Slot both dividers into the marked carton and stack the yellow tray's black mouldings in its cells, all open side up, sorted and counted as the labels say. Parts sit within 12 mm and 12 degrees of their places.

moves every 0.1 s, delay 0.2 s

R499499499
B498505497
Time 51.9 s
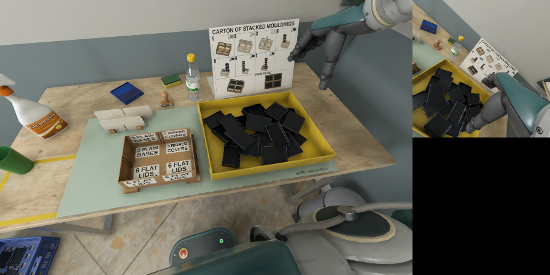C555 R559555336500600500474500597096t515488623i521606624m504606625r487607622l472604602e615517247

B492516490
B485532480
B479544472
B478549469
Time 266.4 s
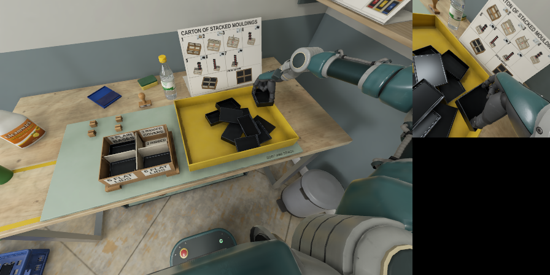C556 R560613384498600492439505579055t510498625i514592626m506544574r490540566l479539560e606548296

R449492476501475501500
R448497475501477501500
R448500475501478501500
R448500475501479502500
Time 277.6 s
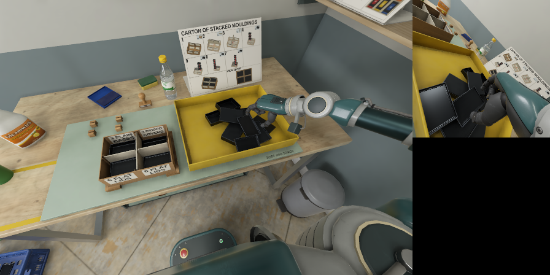C555 R548617352481596521425472560039t515510624i515583625m506544574r491540566l479539560e620554266

R493529505
R494527505
R495519503
R496511501
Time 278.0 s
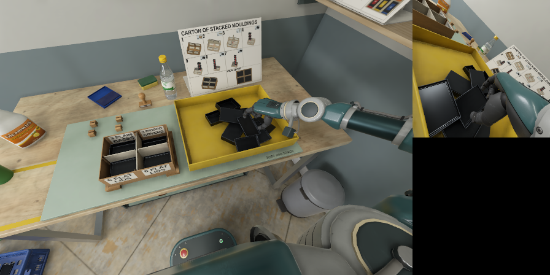C556 R546625354481596521425472560039t515510624i515583625m506544574r491540566l479539560e619555272

R497504499
hold
R498500499
R498500499500500500500
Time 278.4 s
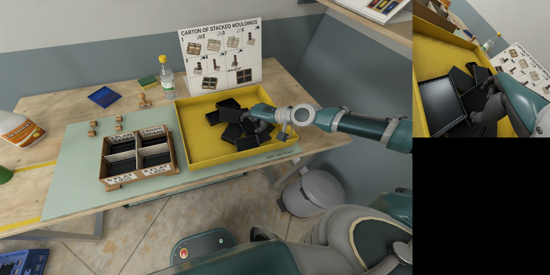C555 R546630355481596522425472560039t515510624i515583625m506544574r491540566l479539560e618556274

hold
Rt500501500
R499500499500500500500
hold
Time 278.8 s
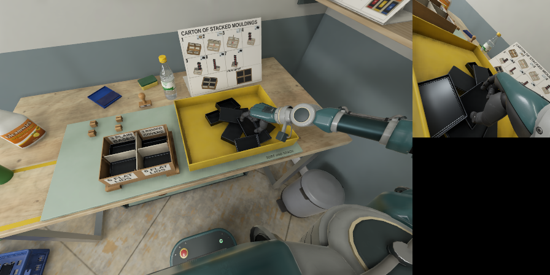C555 R545630355481596522425471560039t515510624i515583625m506544574r491540566l479539560e618556274

R498501499
R498502499
hold
hold
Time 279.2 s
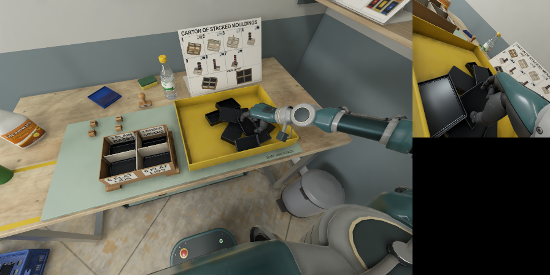C555 R546630355481596522425471560039t515510624i515584625m506544574r491540566l479539560e618556274

hold
Rt500490500i499506500
Rt500491501i499508500
Ri499508499
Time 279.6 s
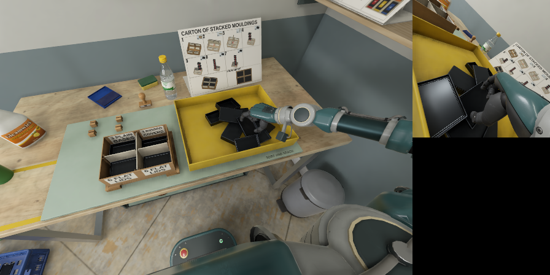C555 R546630355480596522425471560043t515507625i515586626m506544574r491540566l479539560e618556274

Rt499493500i499508499
Rt498490499i499508499
Rt497487498i499504500
Rt497484497i500504500
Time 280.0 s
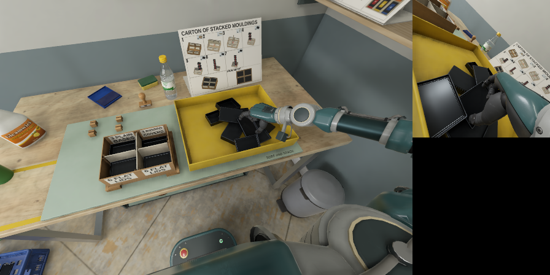C555 R546630355481596522425472560051t515503625i514593625m506544574r491540566l479539560e618556274

Rt497481495i500506499
Rt499482495i501508499
Rt502486496
R498501498t504490498
